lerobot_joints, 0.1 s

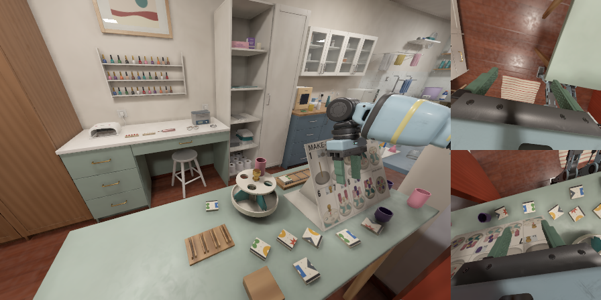R joints 162 67 -129 80 109 -115 9, 426 -530 192, -39 1 -92, 0 100 1, 62. L joints 139 91 -88 127 -77 107 -142, 344 429 170, 1 0 -100, 0 -100 0, 110. Torso joints 362. Base. Camera 215 -34 474, 83 -33 -44, -37 -93 0
{"right_j1.pos": 162.3, "right_j2.pos": 66.6, "right_j3.pos": -129.3, "right_j4.pos": 80.1, "right_j5.pos": 109.4, "right_j6.pos": -115.2, "right_j7.pos": 9.2, "right_grip.pos": 57, "left_j1.pos": 139.4, "left_j2.pos": 91.1, "left_j3.pos": -87.8, "left_j4.pos": 127.2, "left_j5.pos": -77.5, "left_j6.pos": 106.6, "left_j7.pos": -142.1, "left_grip.pos": 100, "t1.pos": 361.7, "forward.pos": 0.0, "left.pos": 0.0, "turn_left.pos": 0.0}

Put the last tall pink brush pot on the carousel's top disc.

{"right_j1.pos": 162.9, "right_j2.pos": 67.5, "right_j3.pos": -133.2, "right_j4.pos": 73.4, "right_j5.pos": 100.5, "right_j6.pos": -115.2, "right_j7.pos": -12.1, "right_grip.pos": 57, "left_j1.pos": 139.3, "left_j2.pos": 91.1, "left_j3.pos": -87.8, "left_j4.pos": 127.3, "left_j5.pos": -77.5, "left_j6.pos": 106.5, "left_j7.pos": -142.1, "left_grip.pos": 100, "t1.pos": 361.8, "forward.pos": -0.1, "left.pos": -0.1, "turn_left.pos": 0.0}
